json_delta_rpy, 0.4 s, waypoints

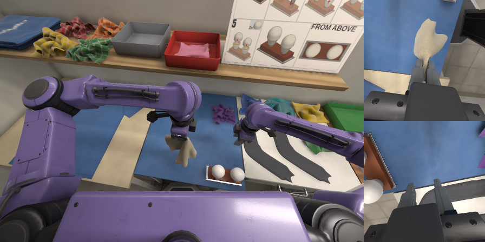R 368 -275 137, 0 0 -100, 98 -20 0, 36. L 320 0 272, 0 0 -100, -98 19 0, 9. Base. Head 0 57. Camera 120 0 695, 54 0 -84, 0 -100 0

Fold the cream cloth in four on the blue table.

{"right": {"position": {"x": -0.3, "y": 0.1, "z": 0.2}}, "left": {"position": {"x": 0.1, "y": 0.2, "z": 0.4}, "grip": 0.07}, "head": {"pan": 0.1, "tilt": 0.0}}
